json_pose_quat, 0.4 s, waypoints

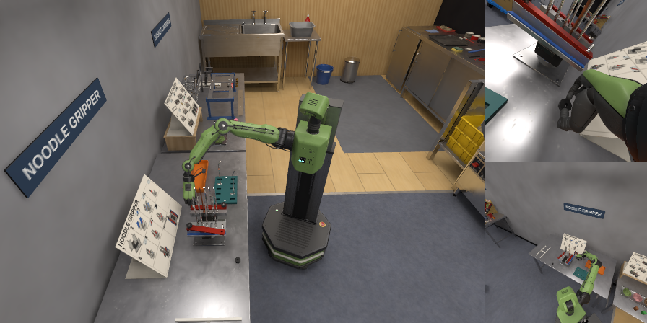R 517 -523 826, 2 2 -100, 92 40 3, 12, tips 17 27 107, 18 65 108, 6 44 65, -10 42 57. Base. Camera 1303 133 1973, -70 -31 -65, -39 92 -2
{"arm": {"position": [0.517, -0.523, 0.826], "rotation": [0.006, 0.549, 0.836, 0.014], "gripper": 0.012, "thumb": [0.017, 0.027, 0.107], "index": [0.018, 0.065, 0.108], "middle": [0.006, 0.044, 0.065], "ring": [-0.010, 0.042, 0.057]}, "base": [0.000, 0.000, 0.000]}

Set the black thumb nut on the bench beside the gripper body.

{"arm": {"position": [0.508, -0.515, 0.796], "rotation": [0.000, 0.557, 0.830, 0.001], "gripper": 0.000, "thumb": [0.017, 0.029, 0.105], "index": [0.018, 0.060, 0.106], "middle": [0.006, 0.044, 0.064], "ring": [-0.010, 0.041, 0.058]}}
